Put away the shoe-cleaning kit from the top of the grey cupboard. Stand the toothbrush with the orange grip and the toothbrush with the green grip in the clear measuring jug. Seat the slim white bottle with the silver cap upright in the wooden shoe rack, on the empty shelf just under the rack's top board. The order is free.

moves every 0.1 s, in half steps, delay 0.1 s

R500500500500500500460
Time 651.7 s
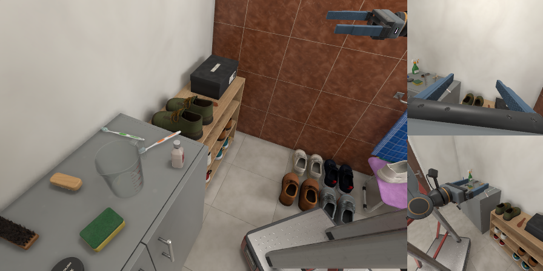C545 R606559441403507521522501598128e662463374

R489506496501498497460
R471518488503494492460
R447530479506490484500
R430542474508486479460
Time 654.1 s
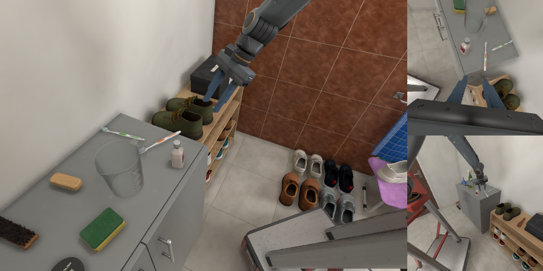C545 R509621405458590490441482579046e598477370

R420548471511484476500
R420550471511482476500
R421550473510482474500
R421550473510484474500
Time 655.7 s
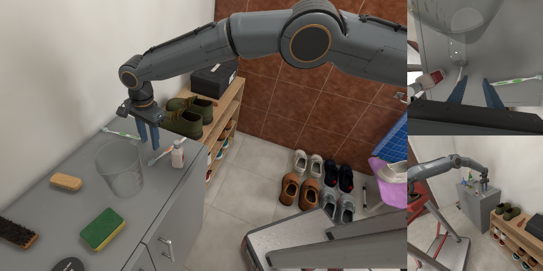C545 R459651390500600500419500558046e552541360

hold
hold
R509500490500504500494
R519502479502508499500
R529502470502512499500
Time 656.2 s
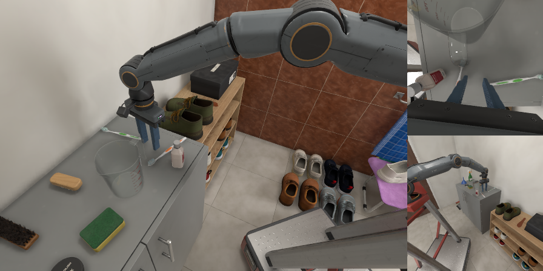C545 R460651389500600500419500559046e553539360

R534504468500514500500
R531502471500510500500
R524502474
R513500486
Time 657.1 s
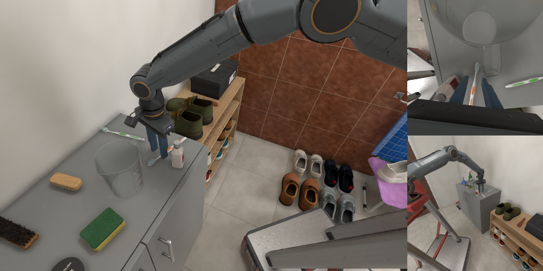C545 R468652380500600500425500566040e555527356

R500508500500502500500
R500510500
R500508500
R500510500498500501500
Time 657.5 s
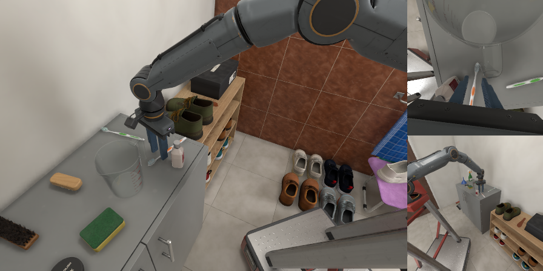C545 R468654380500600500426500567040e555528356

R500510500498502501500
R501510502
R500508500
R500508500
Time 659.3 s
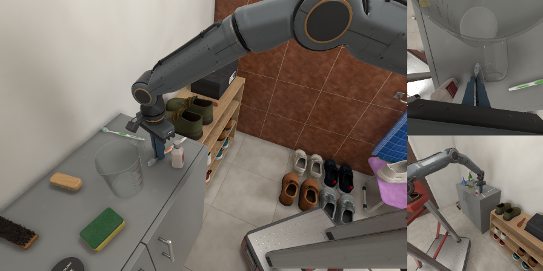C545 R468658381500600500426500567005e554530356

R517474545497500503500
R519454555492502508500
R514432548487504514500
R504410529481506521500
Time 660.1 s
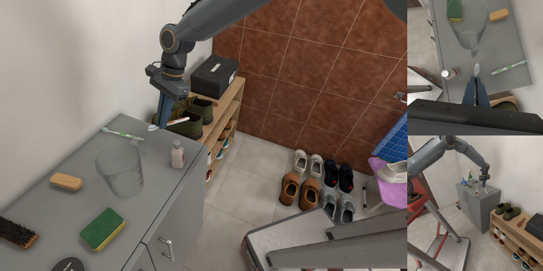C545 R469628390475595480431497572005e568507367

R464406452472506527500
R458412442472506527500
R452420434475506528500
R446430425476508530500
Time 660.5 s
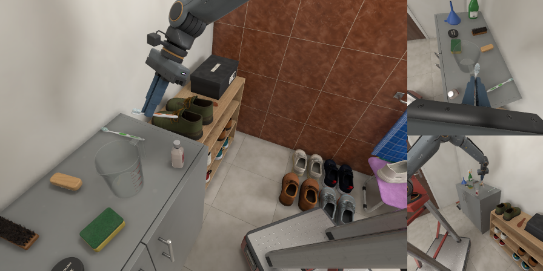C545 R461607379455582465435497576005e575496366

R443438422473508529500
R441446419473506529500
R440452417476506530500
R443454418475506528500
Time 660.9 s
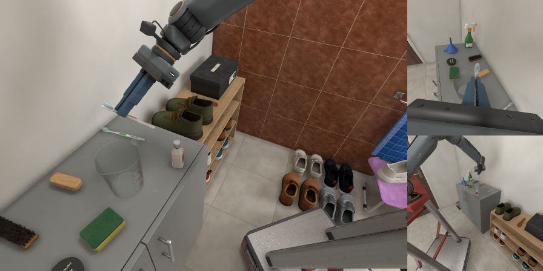C545 R447593359435560453441498581005e575493360

R453460431478506525500
R469468448483506521500
R483478466490504513500
R494490485496500506500
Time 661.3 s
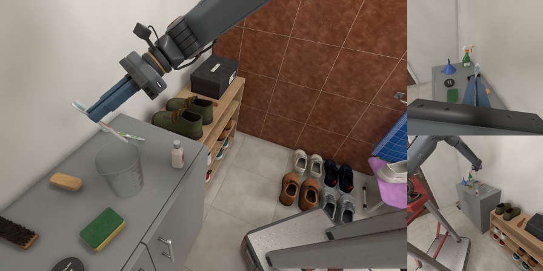C545 R439586348425544450444500583005e574493356

hold
hold
hold
R500520500499500498500
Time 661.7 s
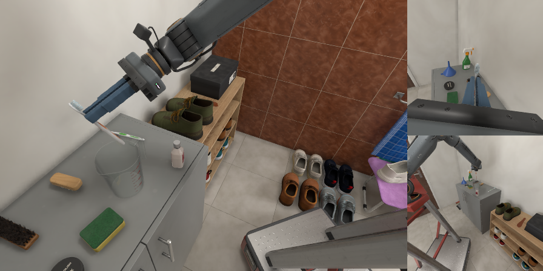C545 R439585347425542449444500583005e574493356

R499540498501500497500
R497562499503500497500
R500576500502500495500
R498588501
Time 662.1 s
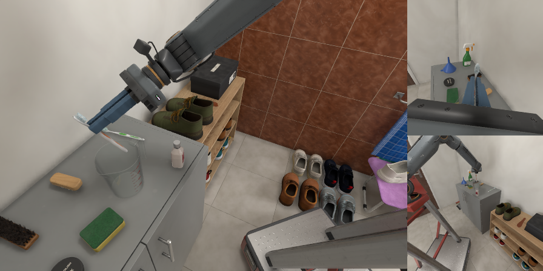C545 R439598347426545450444501583005e569500357

R499590498
R499588498
R500580500
R501568502
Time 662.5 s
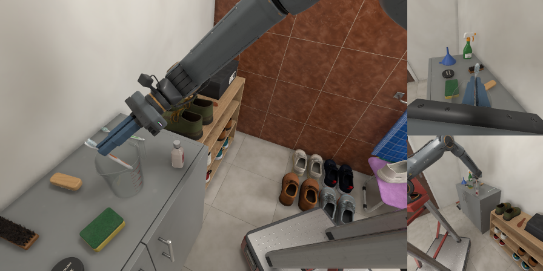C545 R438615347427545449444501583005e564508358

R501556502
R500542500
R502530499
R502514499
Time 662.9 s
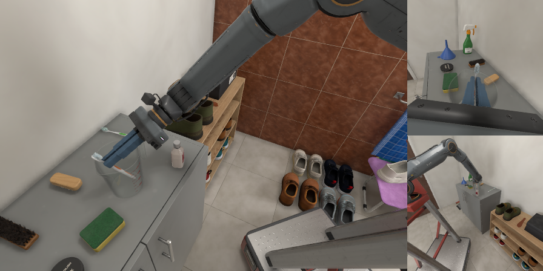C545 R438627347427545449444501583005e560517360

hold
R500500500
hold
R500500500500500500524
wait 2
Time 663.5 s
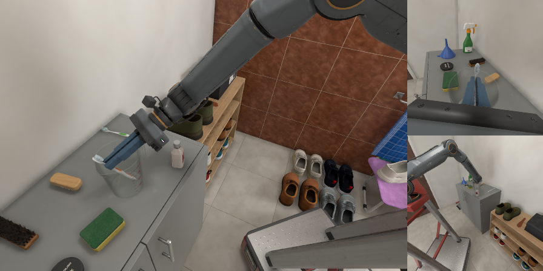C545 R438628347426545450444501583005e559518360

hold
hold
hold
R503496501
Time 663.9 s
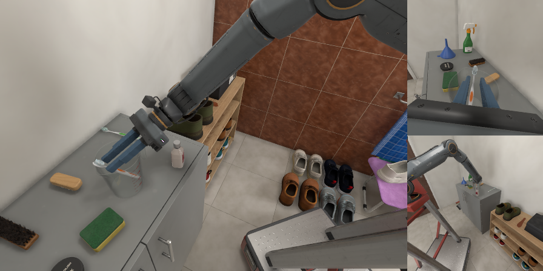C545 R438628347426545450444501583029e559518360

R508482508
R512464517
R512448532
R505440546501502497500
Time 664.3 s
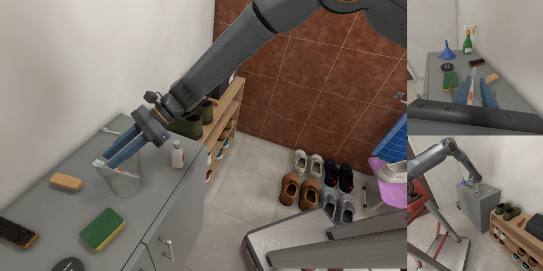C545 R440622349426545450444501583029e562513361

R482446564503512492500
R458462579504520485500
R442486584507526480500
R435506582508530477500
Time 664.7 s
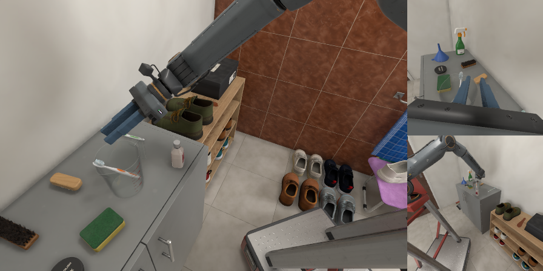C545 R434612365425552459453503588029e564511364

R442528582508530477500
R457546586508530477500
R475564583508532479500
R489576576508532479500
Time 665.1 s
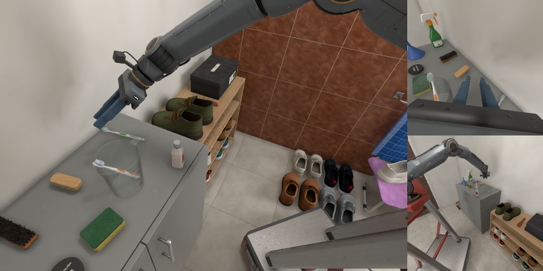C545 R424618381429566476472505596029e561519365

R501582569508530479500
R511586565507530480500
R516586558507528480500
R519582550506522484500
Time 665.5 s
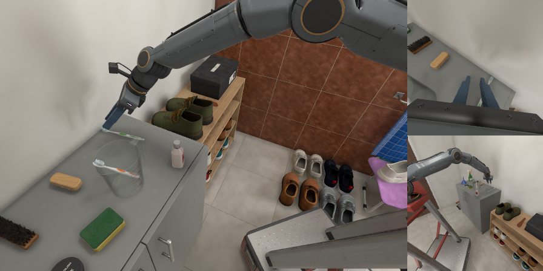C545 R424635397437577495495503600029e557533367

R518566538505514491500
R514550529
R507526517
R502508506
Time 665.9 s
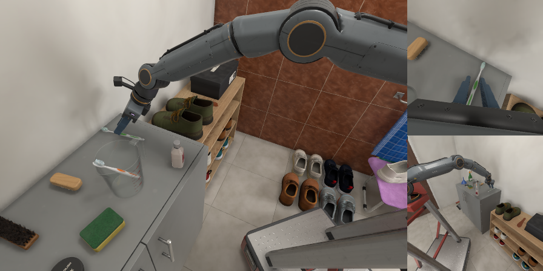C545 R427650406443582504506500600029e555543368

hold
R502502499499500498500
hold
R500500500
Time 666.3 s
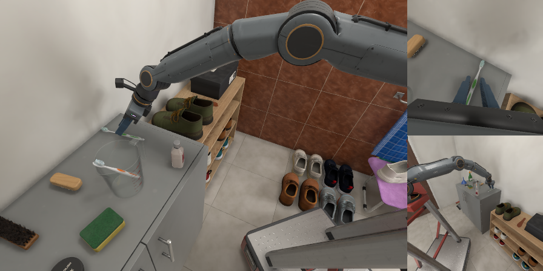C545 R428651407443582504506500600029e555544369

R500500500500500500516
R500504500
R500506500
R498508501
R498508501501500502500
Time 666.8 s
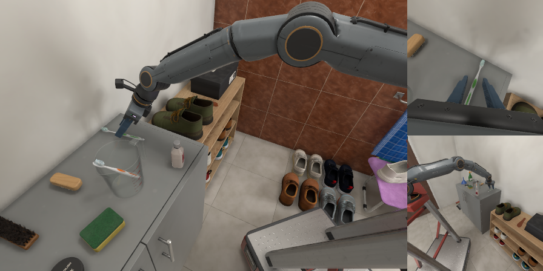C545 R428652407443582504506500600045e555545369

R498510501
R500508500
R500508500
R500508500
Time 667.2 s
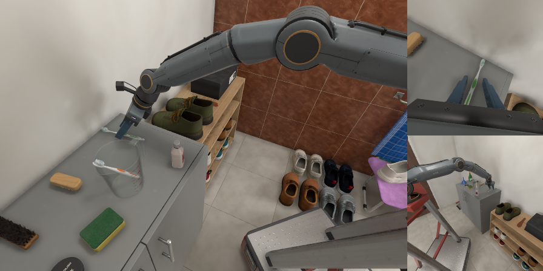C545 R427654407443582504506500600045e555547369

R498510501
R498510501
hold
hold
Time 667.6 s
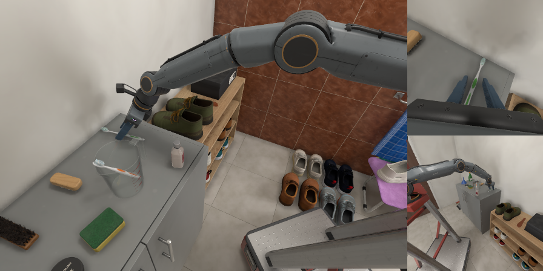C545 R427656407443582504506500600045e554549369

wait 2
R500500500500500500460
R500500500500500500460
R500500500500500500460
hold
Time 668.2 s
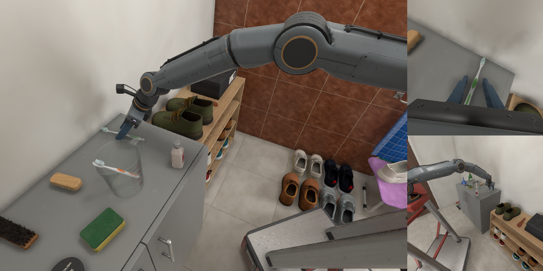C545 R427656407443582504506500600043e554549369

R500498500500500500468
hold
hold
hold
R510496498
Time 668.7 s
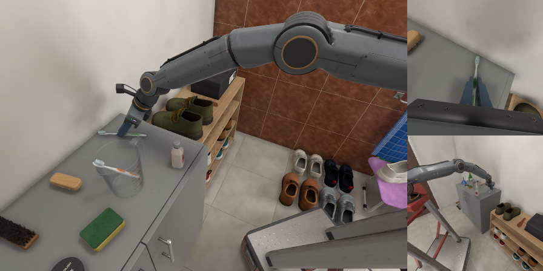C545 R427656407443582504506500600011e554549369

R529490496
R551488493
R573494488
R590498485
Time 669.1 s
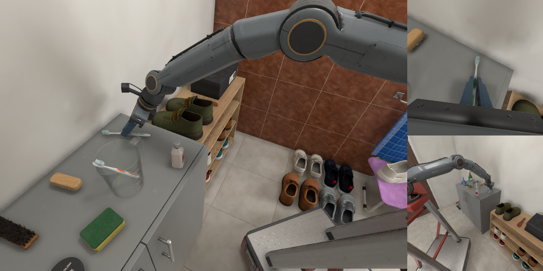C545 R433654406442581504506500600011e556539369

R598500484
R600502483499500498500
R596500485
R592502486
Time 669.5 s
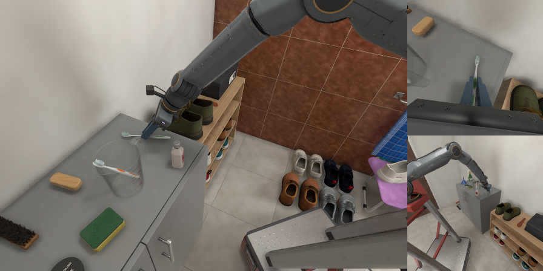C545 R456654403442581504507500600011e563517370

R583502486499500498500
R572506486
R556510489
R539510494
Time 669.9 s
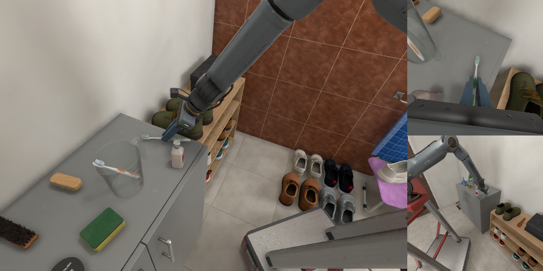C545 R471654400443582504507500600011e567510370

R518506497
R504502498
hold
hold
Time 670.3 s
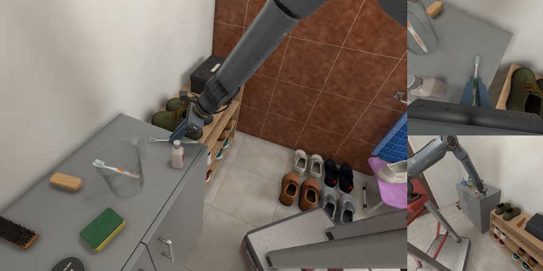C545 R476656399443582504507500600011e568509371

R500500500500500500521
hold
hold
hold
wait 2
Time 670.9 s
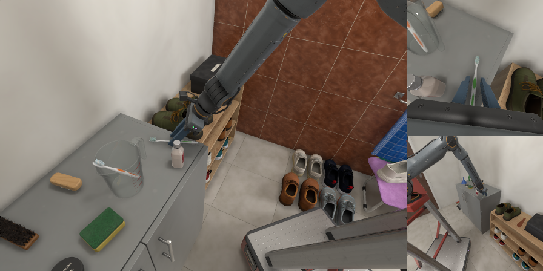C545 R476656399443582504507500600032e568509371

R499498498499500498500
R497498497497500493500
R493498499500500489500
R492498501500500489500
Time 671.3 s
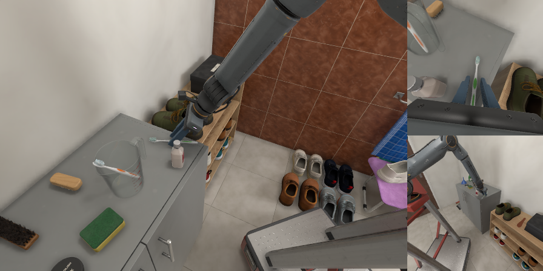C545 R476656399445583503507501600032e568509370

R492496501500500489500
R494498501499500487500
R491498499499500487500
R492500501498500486500
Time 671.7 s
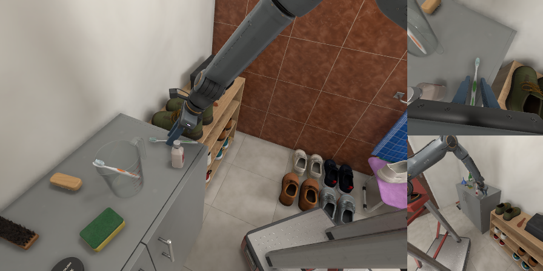C545 R474655399452588503506500600032e567510369

R490500498498498481500
R486500497498498475500
R483500501499500468500
R485504504499500463500
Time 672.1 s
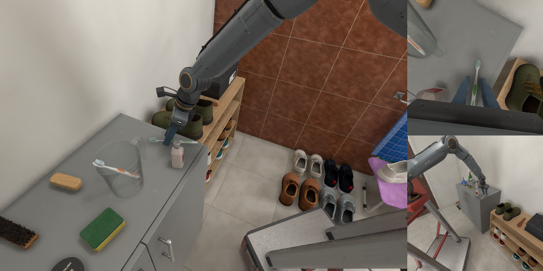C545 R471655399465594501505501600032e564514368

R486506502499500463500
R487508501498500464500
R487508501498498466500
R490508502499498472500
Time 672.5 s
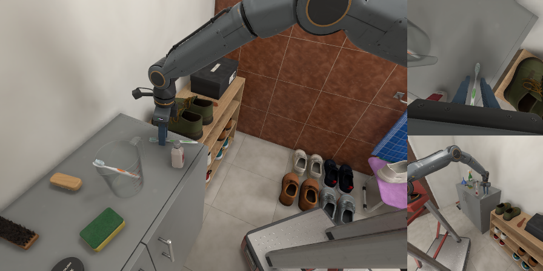C545 R468656400496600500506501600032e555537366

R493506499500500480500
R497504499500500489500
hold
hold
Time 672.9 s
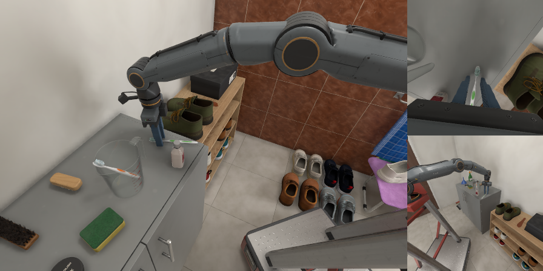C545 R467658400509600499505500600032e553550366

hold
R500500500500500500468
hold
hold
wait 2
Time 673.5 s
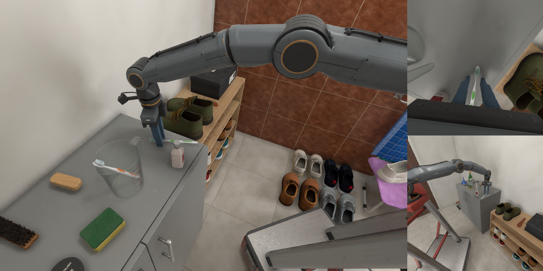C545 R467657400509600499505500600012e553550366

hold
R500496500
R498478494
R494458487499498503500
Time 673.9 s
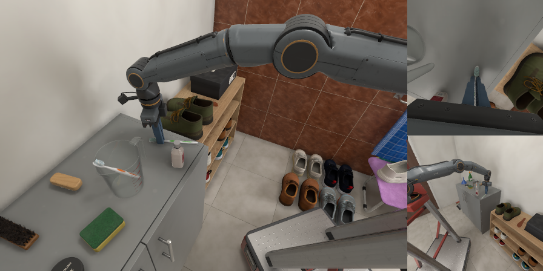C545 R467657400509600499505500600005e553550365

R489436479498496510500
R485424476496492515500
R484418472492488523500
R482422473490486528500
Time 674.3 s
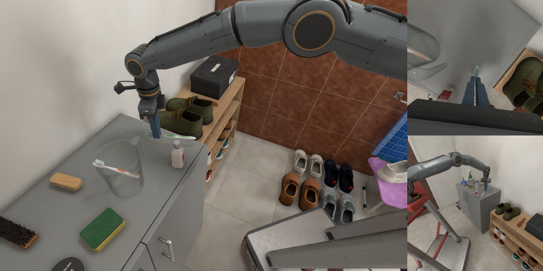C545 R464644396502600498502502600005e555534364

R481420471490484533500
R480424469490484533500
R479424467490484533500
R476424465489484531500
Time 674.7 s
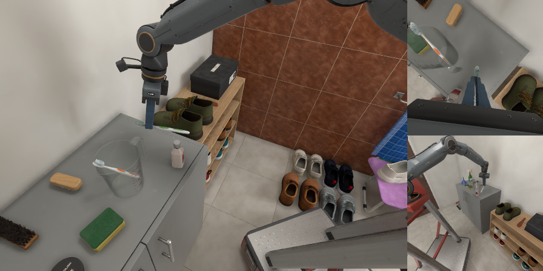C545 R460627389479597491489507599005e563512362

R475426463489484531500
R476428458490482533500
R473430453490482533500
R470434450492484532500
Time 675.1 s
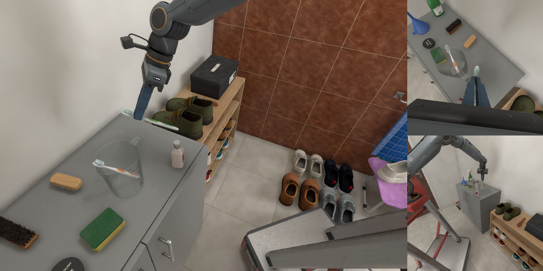C545 R454611380458589480474509596005e571499361

R468438446490484533500
R466442441490484533500
R463448440490484533500
R465450434490482533500
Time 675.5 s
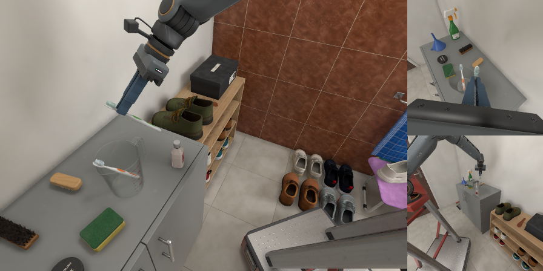C545 R447597368441575468460507591005e575492358

R466450436490482533500
R469454439491484530500
R477464451492488523500
R485472465495492518500
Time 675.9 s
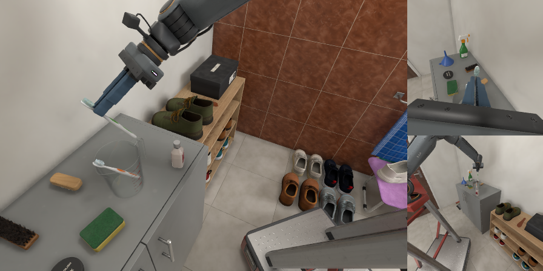C545 R440586354431557456447502585005e575492356

R492484482496496511500
hold
hold
hold
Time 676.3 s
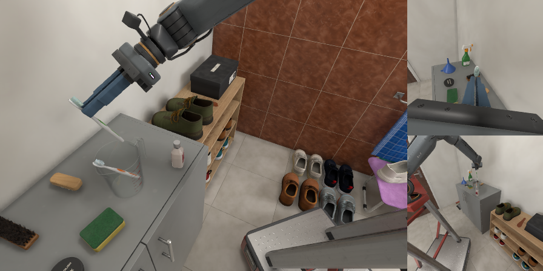C545 R438583349428550452444500583005e574492355

R501518502
R501538502499498503500
R501560502
R503574501
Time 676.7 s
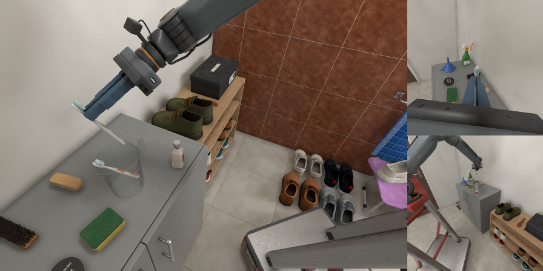C545 R438589349428549451443500582005e571496357

R503586501
R501590502
R501586502
R500578500
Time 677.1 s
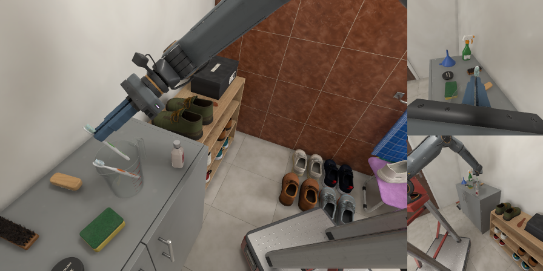C545 R438605350428549450443500582005e567504358

R500568500
R502556499
R503540501
R500528500
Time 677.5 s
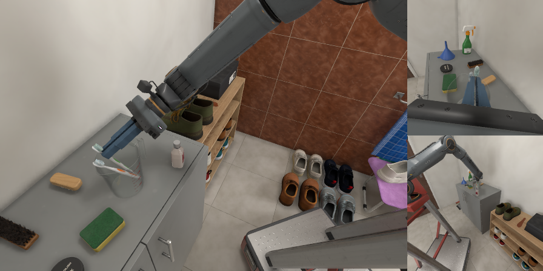C545 R438620350428549450443500582005e562513360

R500514500
hold
hold
hold
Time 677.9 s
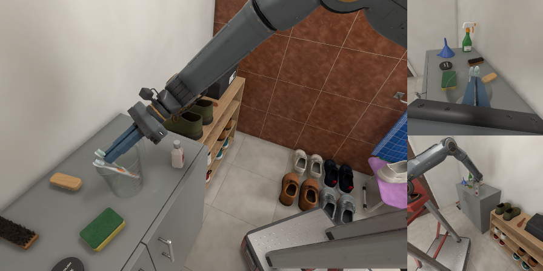C545 R438624350428549451443500582005e560516360

R500500500500500500524
hold
hold
hold
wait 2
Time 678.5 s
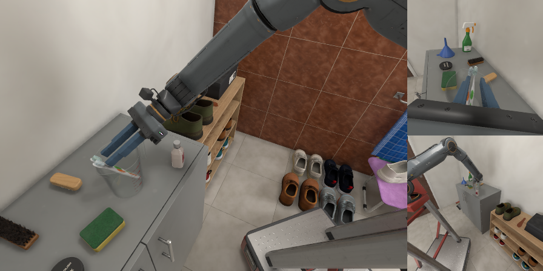C545 R438624350428549451443500582029e560516360

R508492503
R521480508
R537466515500502500500
R550458520500506500500
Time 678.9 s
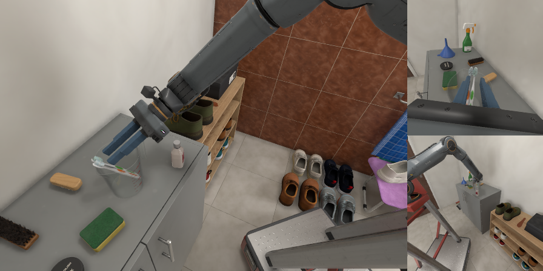C545 R440623350428549451444500583029e562513361

R564458527501514497500
R579464536502524495500
R591478539502532495500
R597498543502536495500
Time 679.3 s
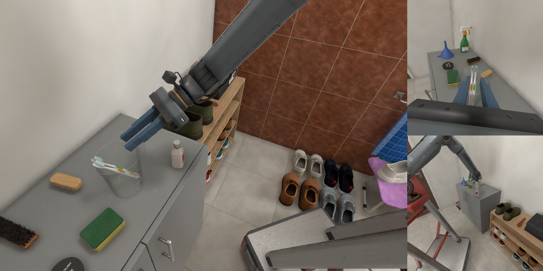C545 R454614357423550460453500588029e572497360

R595518544501536493500
R593532545501536493500
R592542543501534493500
R591548539502530495500
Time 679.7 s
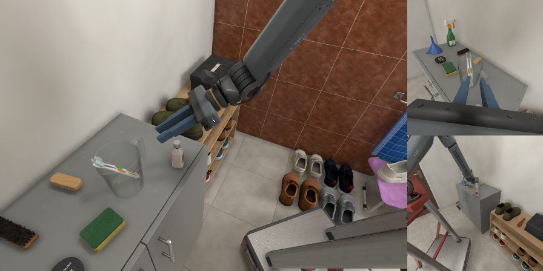C545 R475616366417553482479501598029e581486359

R584554534502520495500
R576558526501510497500
R561554520
R543546510
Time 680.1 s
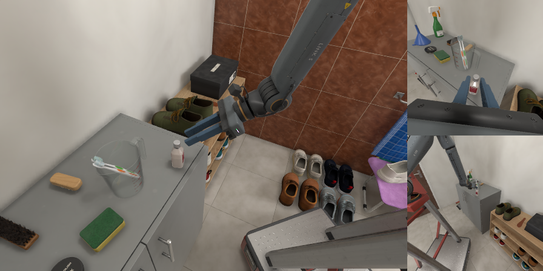C545 R494628373417556495495500600029e582487363

R527532506
R510514502
hold
R500500500
